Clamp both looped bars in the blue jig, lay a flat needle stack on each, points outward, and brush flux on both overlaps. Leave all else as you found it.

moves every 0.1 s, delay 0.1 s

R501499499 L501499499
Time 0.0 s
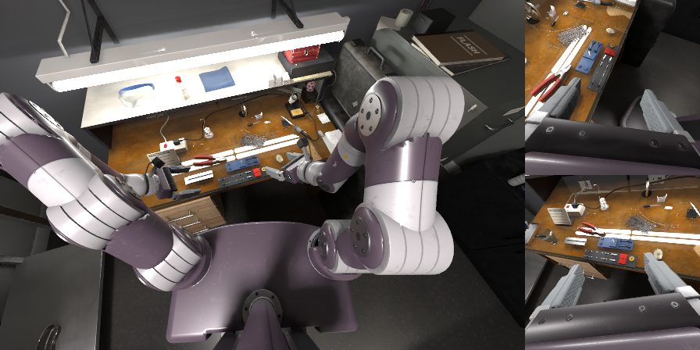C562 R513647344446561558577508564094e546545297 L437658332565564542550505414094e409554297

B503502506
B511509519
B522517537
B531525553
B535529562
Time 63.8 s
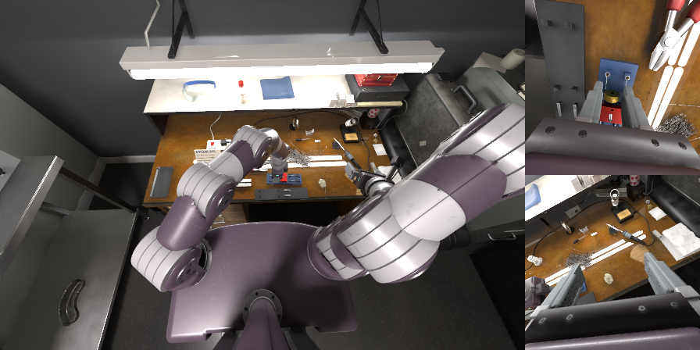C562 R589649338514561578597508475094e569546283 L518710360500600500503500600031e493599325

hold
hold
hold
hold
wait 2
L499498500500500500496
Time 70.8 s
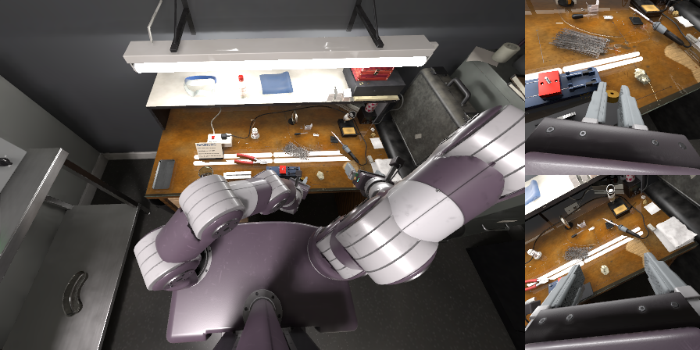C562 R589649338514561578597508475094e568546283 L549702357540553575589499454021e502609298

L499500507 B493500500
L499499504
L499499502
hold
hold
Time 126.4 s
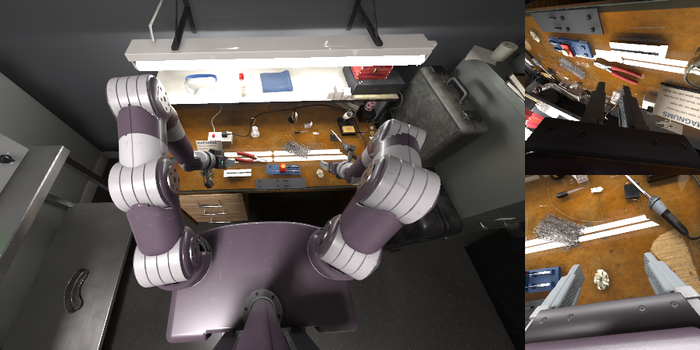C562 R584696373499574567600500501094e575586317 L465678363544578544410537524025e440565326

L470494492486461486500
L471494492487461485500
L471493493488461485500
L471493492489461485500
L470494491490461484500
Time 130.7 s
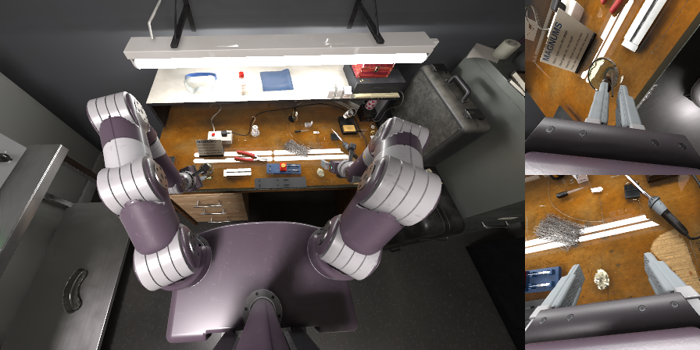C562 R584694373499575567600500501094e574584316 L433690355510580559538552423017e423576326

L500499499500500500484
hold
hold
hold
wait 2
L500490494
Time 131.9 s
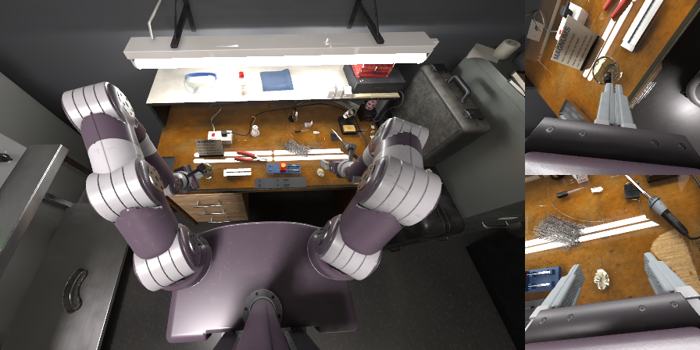C562 R584694373499574567600500501094e575584317 L433679349510580559538552423002e423566320

L518469496499500500500
L533473501
L547485505499501500500
L555497507
L557503507499501500500
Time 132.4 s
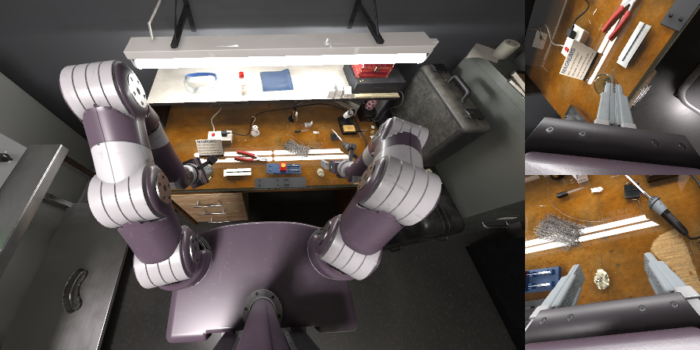C562 R584694374499574567600500501094e574584317 L448667348510581558538551422002e439551314

L558503506
L558503506500501500500
L558503507
L557503507500501500500
L557503507
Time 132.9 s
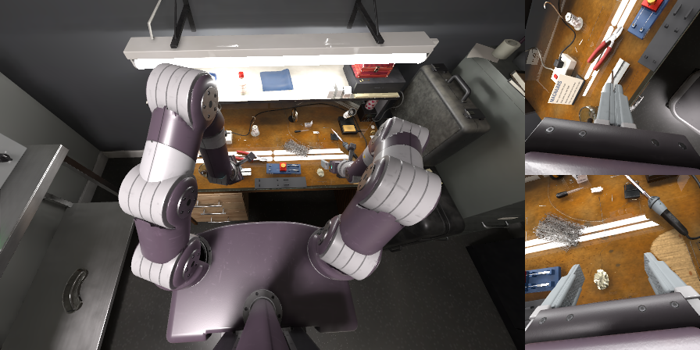C562 R584694373499575567600500501094e574584317 L479669352510582557537550422002e468553314

L557503507499502500500
L558503507
L558503507
L558503508
L558502508500501499500
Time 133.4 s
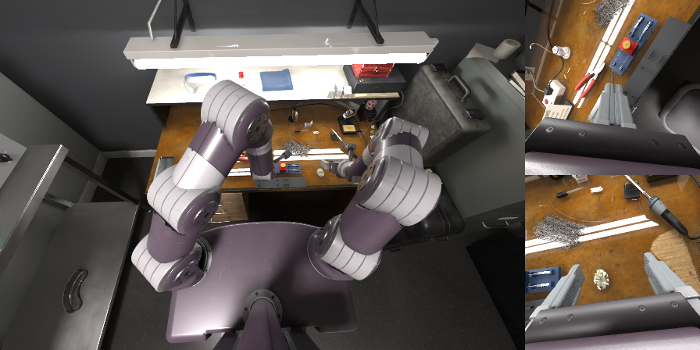C562 R583694373499575567600500501094e574584317 L510671355510582556536549421002e489557308

L556503508
L549509507
L538515505500501500500
L523519503
L511519502
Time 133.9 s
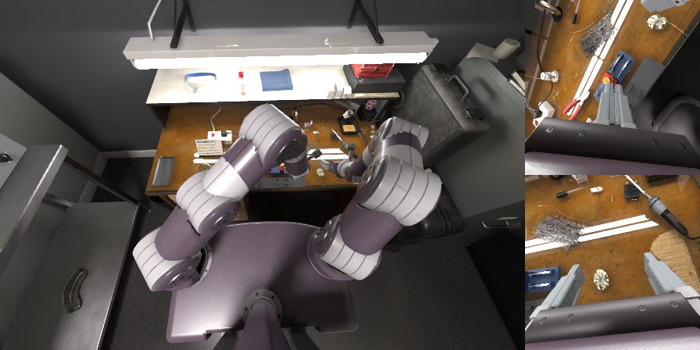C562 R583694373499575567600500501094e574584317 L536677358511583555535548420002e503566306

L502512502
hold
hold
L498499499
hold
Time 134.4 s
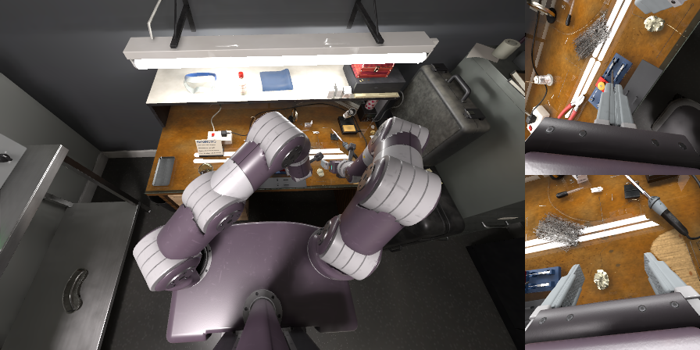C562 R583694373499574567600500501094e574584317 L538681358512583555535548420002e506572307

hold
hold
L498499500
hold
L498499499
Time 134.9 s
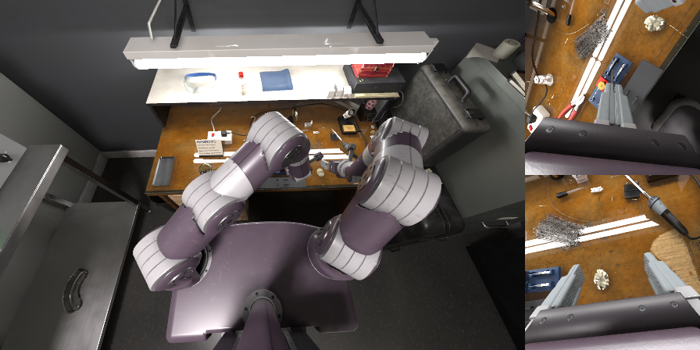C562 R583694373499575567600500501094e574584317 L537681358511583555535548420002e505572307

hold
hold
L498507495
L497515492
L498515494
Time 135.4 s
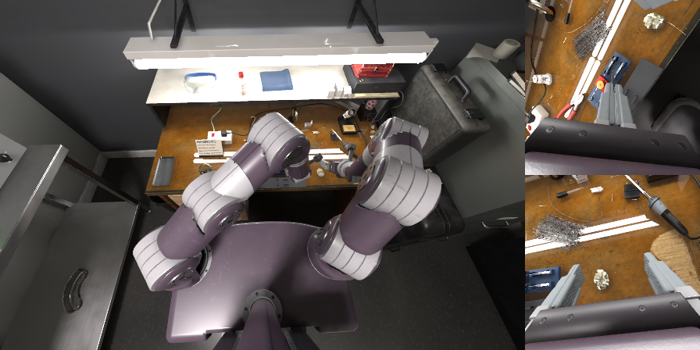C562 R583694373499575567600500501094e574584317 L537683357511583555535548420002e506572307

L499510497
L500505499
L500502499
hold
hold
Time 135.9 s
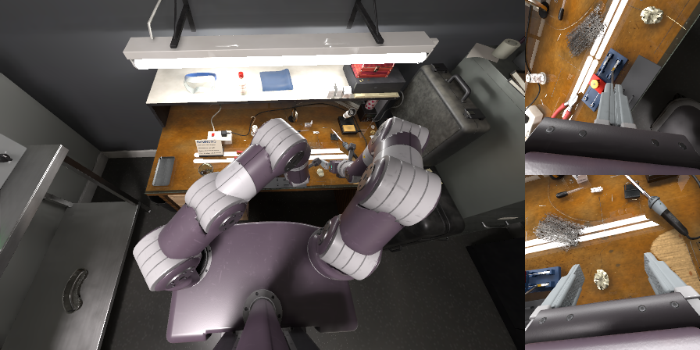C562 R583694373499575567600500501094e574584317 L537687357511583555535548420002e507576307

L500499499
hold
L501499499
hold
L500497499
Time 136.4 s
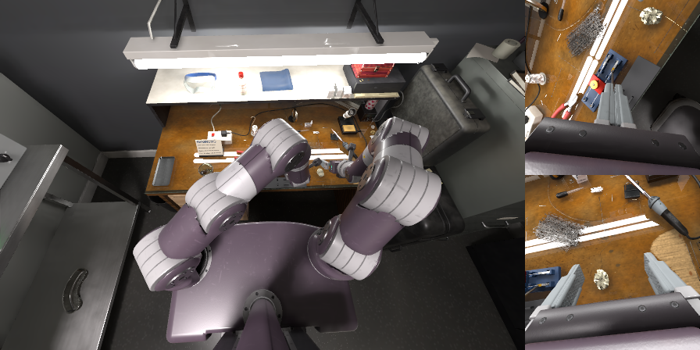C562 R583694373499575567600500501094e574584317 L538687357511583555535548420002e508577307

L500494501
L497493513
L495495523
L496500518
L499504507
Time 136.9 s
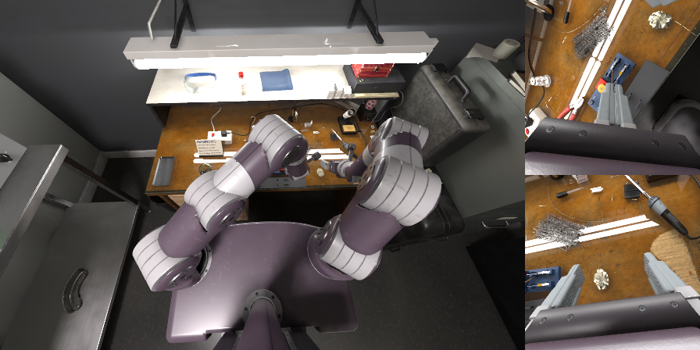C562 R583694373499574567600500501094e574584317 L537686363511583555535548420002e506576310

L500504500
L500503498
hold
hold
L500499500
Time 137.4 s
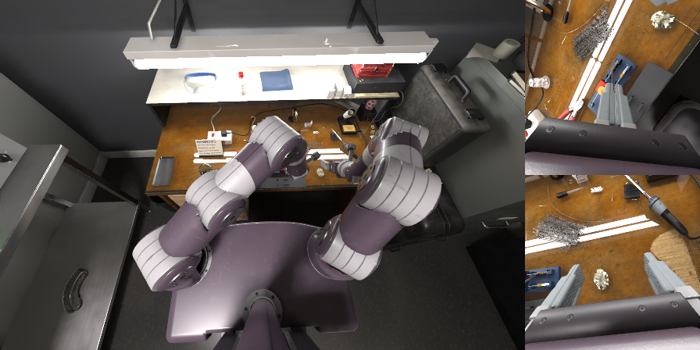C562 R583694373499574567600500501094e574584317 L537688364511583555535549420002e506578311

hold
L501499499
hold
L500496499
L500493499
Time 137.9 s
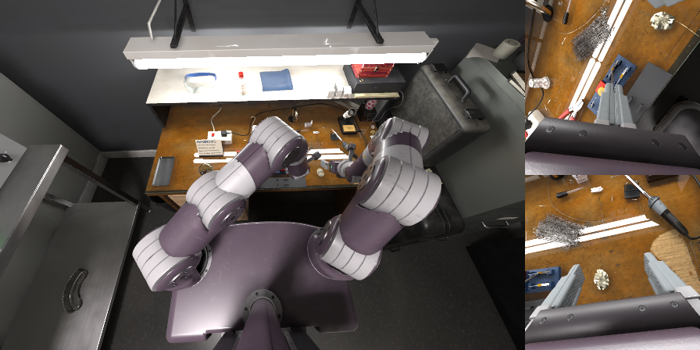C562 R583694373499575567600500501094e574584317 L538687364511583555535549420002e506579311

L498488499
L497486499
L497488499
L498493499
hold
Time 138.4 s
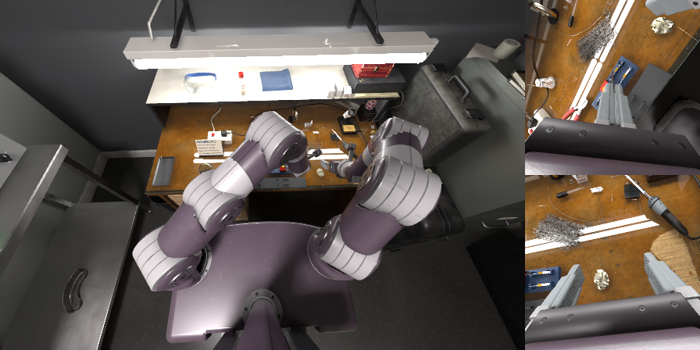C562 R583694373499574567600500501094e574584317 L537682364511583555535548420002e505574310

hold
hold
R497491494 L494486498
R495483488 L487475497500500499500
R493477484 L471475494500499499500
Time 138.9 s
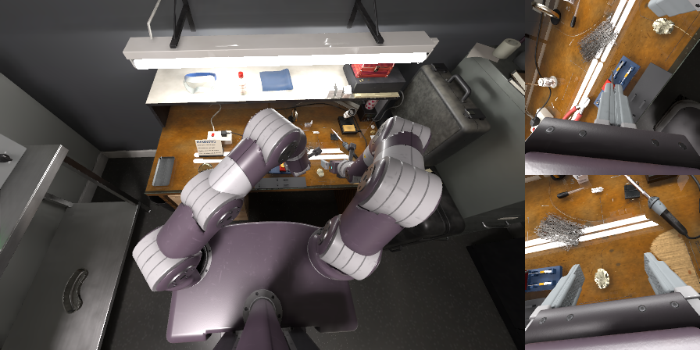C562 R583692372499574567600500501094e573583316 L536678363512583555535548420002e503572309

R492476483 L456483490
R493474483 L445489489
R493476483 L440494489
R494479486 L439496488501499500500
R495484489 L439496488
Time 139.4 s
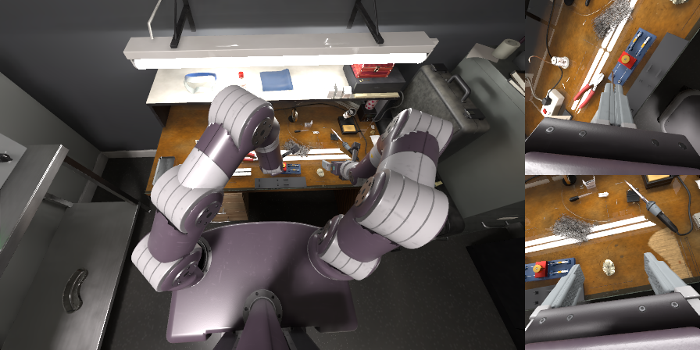C562 R580680364499574567600500501094e571571309 L512672360512582555536548420002e491560309

R497490493 L439496487
L439497488500499501500
L439497488
L439496488501499500500
L439496488
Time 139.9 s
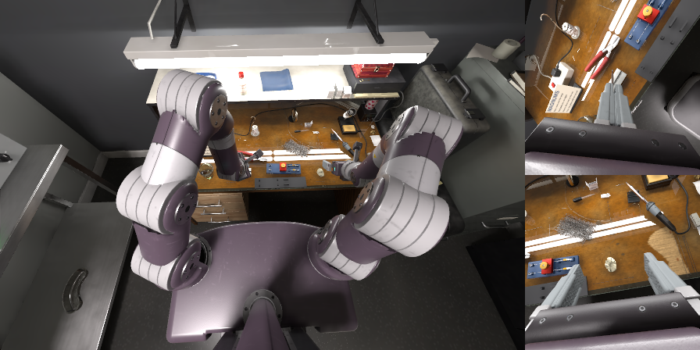C562 R579676362499575567600500501094e569567306 L480670354511582556536549421002e472554313

L439496488501499500500
L440496488
L440497489
L441497489501499500500
L444499489
